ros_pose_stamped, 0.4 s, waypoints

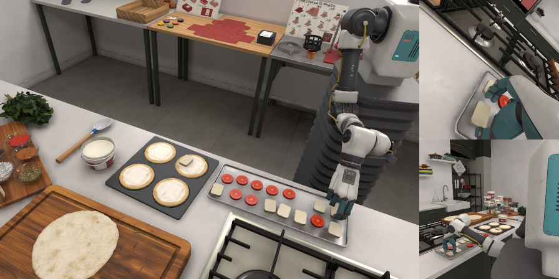R 530 -239 36, 0 0 -100, 97 -25 0, 54, tips 15 12 125, 24 81 126, 6 81 126, -10 41 66, -21 39 60. Base. Camera 1131 -634 758, -77 -3 -64, -10 99 6
pose: {position: {x: 0.5296, y: -0.2386, z: 0.0360}, orientation: {x: 0.792, y: 0.610, z: -0.001, w: 0.001}}
gripper: {position: 0.0539}
thumb: {thumb_x: 0.0151, thumb_y: 0.0122, thumb_z: 0.1249}
index: {index_x: 0.0239, index_y: 0.0810, index_z: 0.1257}
middle: {middle_x: 0.0063, middle_y: 0.0814, middle_z: 0.1257}
ring: {ring_x: -0.0097, ring_y: 0.0407, ring_z: 0.0657}
little: {little_x: -0.0210, little_y: 0.0389, little_z: 0.0598}
base: {forward: 0.0000, left: 0.0000, turn_left: 0.000}

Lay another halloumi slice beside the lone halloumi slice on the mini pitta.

pose: {position: {x: 0.5298, y: -0.2387, z: 0.0203}, orientation: {x: 0.790, y: 0.614, z: -0.001, w: 0.000}}
gripper: {position: 0.0541}
thumb: {thumb_x: 0.0148, thumb_y: 0.0117, thumb_z: 0.1249}
index: {index_x: 0.0239, index_y: 0.0812, index_z: 0.1257}
middle: {middle_x: 0.0063, middle_y: 0.0815, middle_z: 0.1257}
little: {little_x: -0.0208, little_y: 0.0388, little_z: 0.0598}
base: {forward: 0.0000, left: -0.0001, turn_left: 0.000}
